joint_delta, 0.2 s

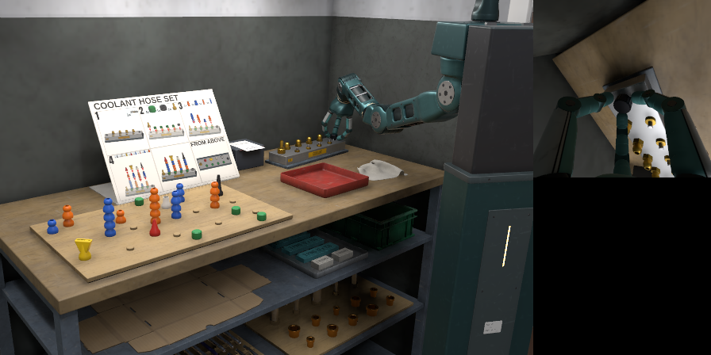R joints -10 61 52 -19 -65 -141, 765 96 64, 26 12 -96, -89 42 -19, 31, tips 0 -23 151, 21 12 151, -20 12 152. Torso joints 558. Base. Camera -1182 781 548, 93 -20 -31, -21 -98 2

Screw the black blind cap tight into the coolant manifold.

R538500498683537292503t500498501i501500501m498501501 B500500500
